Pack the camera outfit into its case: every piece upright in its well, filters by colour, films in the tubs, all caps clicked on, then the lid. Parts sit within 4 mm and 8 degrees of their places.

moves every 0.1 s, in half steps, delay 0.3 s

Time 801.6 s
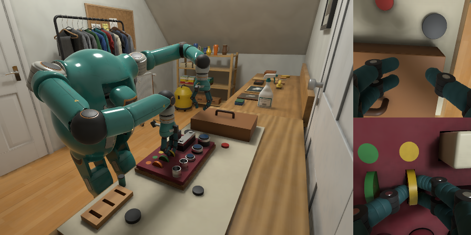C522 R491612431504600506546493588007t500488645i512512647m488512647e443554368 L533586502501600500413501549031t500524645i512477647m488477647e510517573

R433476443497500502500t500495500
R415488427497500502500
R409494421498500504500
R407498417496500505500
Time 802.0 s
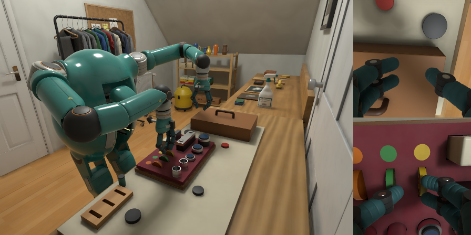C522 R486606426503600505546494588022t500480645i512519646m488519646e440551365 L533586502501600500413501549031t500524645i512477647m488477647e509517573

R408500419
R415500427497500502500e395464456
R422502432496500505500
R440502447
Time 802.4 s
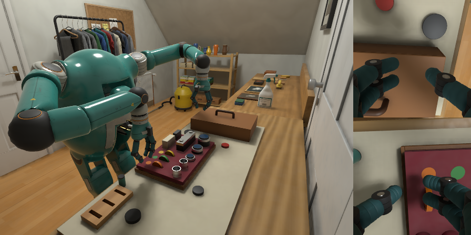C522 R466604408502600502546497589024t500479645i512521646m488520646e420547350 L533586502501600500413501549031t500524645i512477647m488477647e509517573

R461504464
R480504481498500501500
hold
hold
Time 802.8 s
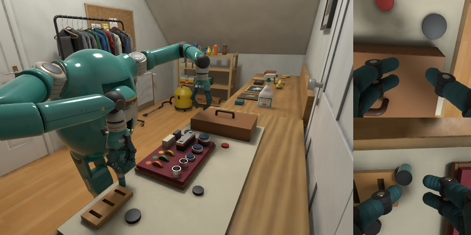C522 R451605395500600501546499589024t500479645i512521646m488520646e398540343 L533586502501600500413501549031t500524645i512477647m488477647e509517573

hold
hold
R500518500t500496500i500503500m500503500
R500538500
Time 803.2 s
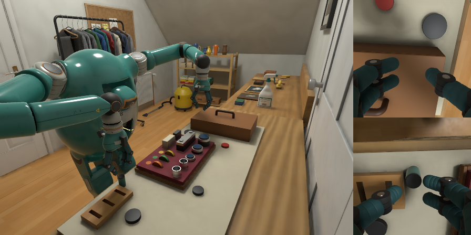C522 R449605394500600500546500589024t500479645i512521646m488520646e395539342 L533586502501600500413501549031t500524645i512477647m488477647e510517573

R500540500m500503500
R500530500
R500516500
hold
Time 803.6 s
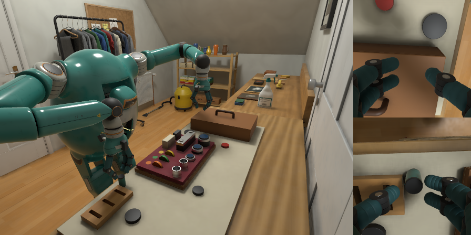C522 R449610394499600500546500589029t500476645i512523646m488522646e395542342 L533586502501600500413501549031t500524645i512477647m488477647e510517573

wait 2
Rt500504500i500495500m500495500
R500502500
hold
Rt500504500i500495500m500495500
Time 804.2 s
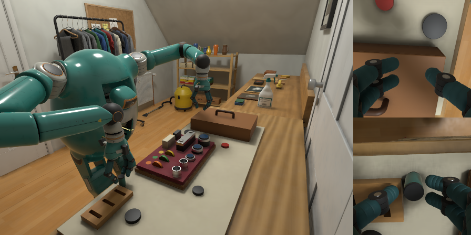C522 R449613394500600500546500589031t500475645i512523646m488523646e395544343 L533586502501600500413501549031t500524645i512477647m488477647e510517573

Ri500495500m500496500
Rt500504500m500495500
Rt500499500i500495500m500495500
R500496500t500501500i500499500m500499500
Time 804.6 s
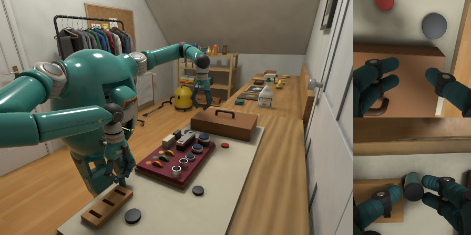C522 R449614394500600500546500589021t500480645i512518646m488518646e395544343 L533586502501600500413501549031t500524645i512477647m488477647e510517573

R500476500t500505498i500497498m500497498
R503452501t500510497i500495498m500495498
R523432503t500510496i500494497m500494497
R550422504t500509497
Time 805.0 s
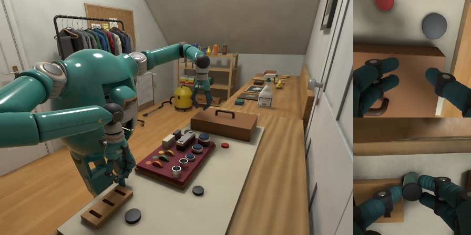C522 R449613394500600500546500589018t500480645i512515647m488515647e395544343 L533586502501600500413501549031t500524645i512477647m488477647e510517573

R585436507i500493498m500493498
R612460510
R624482512
R626492511
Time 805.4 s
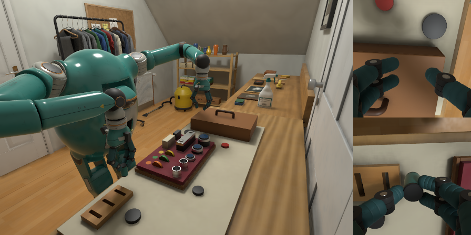C522 R454600394500600500546500589015t500483645i512515646m488515646e400538343 L533586502501600500413501549031t500524645i512477647m488477647e510517573

R616498510
R607502511501500497500e576498544
R579510506
R550516504
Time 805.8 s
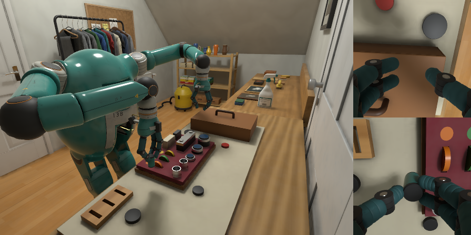C522 R480594396499600500546501589015t500483645i512515646m488515646e422539350 L533586502501600500413501549031t500524645i512477647m488477647e510517573

R523514501
R506504499
hold
R500502500499500498500
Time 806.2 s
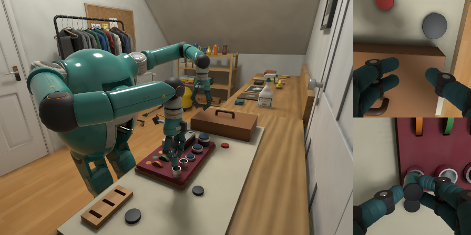C522 R498596398499600500546500589015t500483645i512515646m488515646e435540358 L533586502501600500413501549031t500524645i512477647m488477647e510517573

hold
hold
R498506501
R497512499503500501500
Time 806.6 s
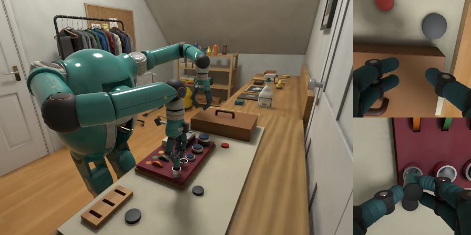C522 R499596398500600500546500589015t500483645i512515646m488515646e435540358 L533586502501600500413501549031t500524645i512477647m488477647e509517573

R500516500
R502518499
R500522500
R500528500
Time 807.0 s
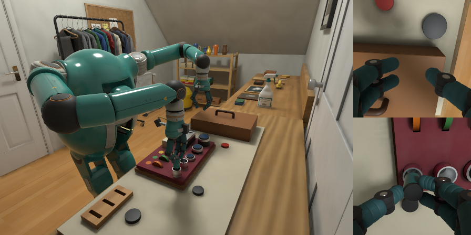C522 R499598398500600500546499589015t500483645i512515646m488515646e435541358 L533586502501600500413501549031t500524645i512477647m488477647e509517573

R500530500
R500524500
R500514500
hold
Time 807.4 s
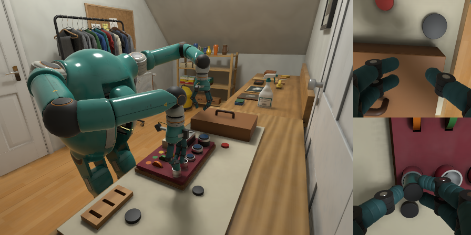C522 R499603398500600501546499589015t500483645i512515646m488515646e435544358 L533586502501600500413501549031t500524645i512477647m488477647e509517573

hold
hold
Rt500504499i500497499m500497499
R499504498t500501500i500500501m500500501
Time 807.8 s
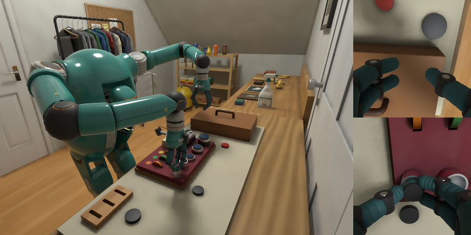C522 R499606398500600501546499589015t500482645i512514646m488515646e434545359 L533586502501600500413501549031t500524645i512477647m488477647e509517573

Rt500499500i500502500m500502500
R498502497t500498500i500503500m500503500
R497496483500498500500t500496500i500504500m500504500
R496486465500494500500i500505500m500505500
R494484437500490500500
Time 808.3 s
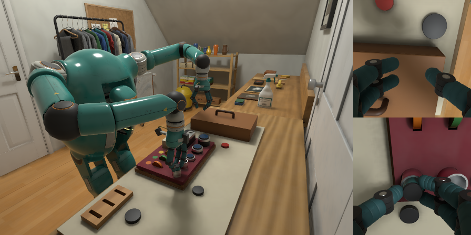C522 R499606398500600501546499589017t500481645i512515647m488515647e434545358 L533586502501600500413501549031t500524645i512477647m488477647e509517573

R492488413500488500500i500504500m500504500
R489496396498484501500
R488498390498480501500
R489498384500478500500
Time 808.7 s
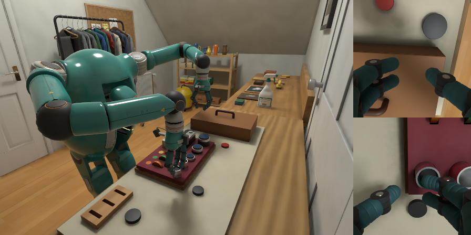C522 R498604390500600501542499591025t500477645i512520646m488520646e431544356 L533586502501600500413501549031t500524645i512477647m488477647e509517573

R489498384500478500500t500499500
R488502385498480501500e480486489
R488502385497480499500
R491504395497482499500
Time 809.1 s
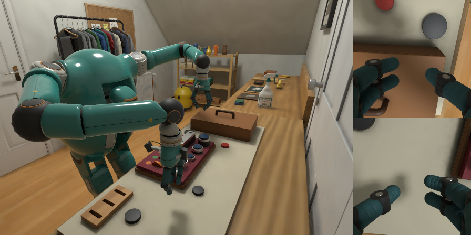C522 R496603366500600501529499596028t500477645i512522647m488522647e422541350 L533586502501600500413501549031t500524645i512477647m488477647e509517573

R491506406497484499500
R493510431499488498500
R497512454500494500500
R499510478498496501500
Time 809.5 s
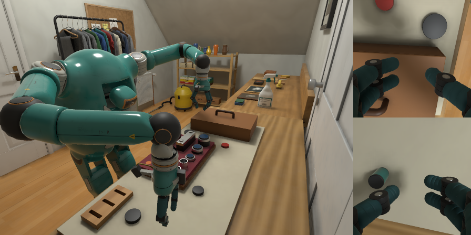C522 R494604341499600500515500599029t500476645i512522647m488522647e419540349 L533586502501600500413501549031t500524645i512477647m488477647e509517573

hold
R500500500
hold
R500502500
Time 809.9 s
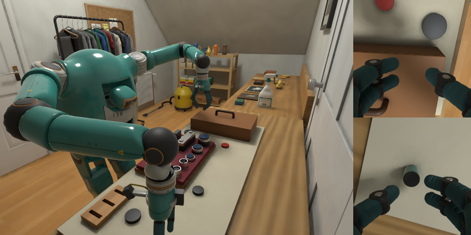C522 R493606330499600500509500600029t500476645i512522647m488522647e421541349 L533586502501600500413501549031t500524645i512477647m488477647e509517573

R497518499
R495536498500502500500
R496538500
R498528501499500498500
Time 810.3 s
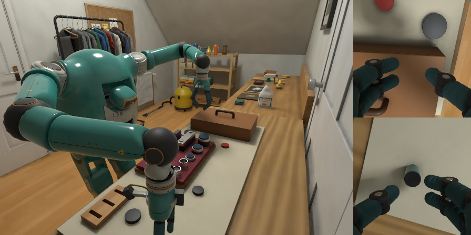C522 R493606330499600500508501600029t500476645i512522647m488522647e421541349 L533586502501600500413501549031t500524645i512477647m488477647e509517573

R498516501
hold
hold
R502500499t500504500i500496500m500496500
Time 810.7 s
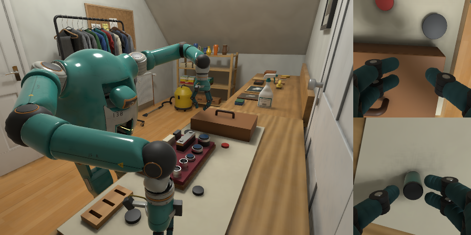C522 R492614330499600499509501600029t500476645i512522647m488522647e420544350 L533586502501600500413501549031t500524645i512477647m488477647e509517573

R502502499t500505500i500495500m500495500
Rt500505500i500495500
Rt500505500i500495500m500495500
Rt500505500i500495500m500495500
Rt500501500i500495500m500495500
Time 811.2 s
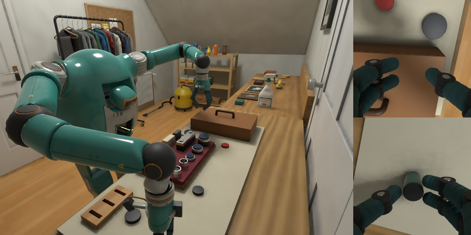C522 R492614330500600499509501600022t500480645i512519647m488519647e420545350 L533586502501600500413501549031t500524645i512477647m488477647e509517573

Rt500502499i500498499m500499499
R500496500t500506497i500496498m500497498
R499476503t500510496i500494497m500495497
R500452509t500511496i500493497m500493498
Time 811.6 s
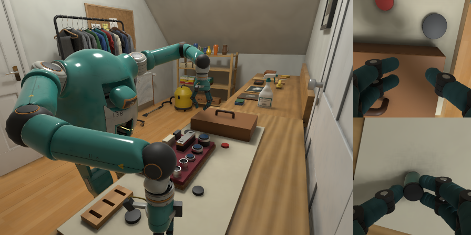C522 R492614330500600499509501600017t500482646i512516647m488516647e420545350 L533586502501600500413501549031t500524645i512477647m488477647e509517573

R507434533e496462493
R512426562t500509497
R516436590
R520458613
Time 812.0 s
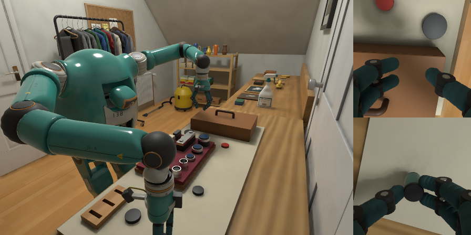C522 R492607332500600499509501600015t500483645i512516646m488516646e419542349 L533586502501600500413501549031t500524645i512477647m488477647e509517573

R522478623
R524490627
R524498627
R524500627e550502527
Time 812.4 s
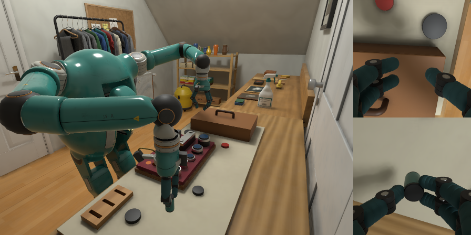C522 R496595353500600499509501600015t500483645i512516646m488516646e420536349 L533586502501600500413501549031t500524645i512477647m488477647e509517573

R523500625e554500534
R522500623
R523500618
R519506606
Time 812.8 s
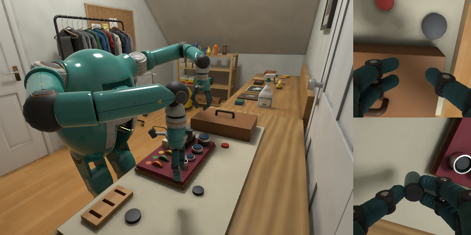C522 R501594381500600499509501600015t500483645i512516646m488516646e429537353 L533586502501600500413501549031t500524645i512477647m488477647e510517573

R515510579
R509514548
R503510521
R499504507
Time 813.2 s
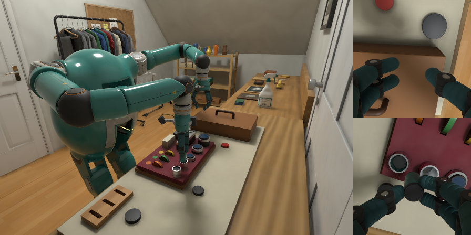C522 R505595405500600499509501600015t500483645i512516646m488516646e441539363 L533586502501600500413501549031t500524645i512477647m488477647e510517573

hold
hold
R499506498503500498500
R499512498505500497500
R499514498
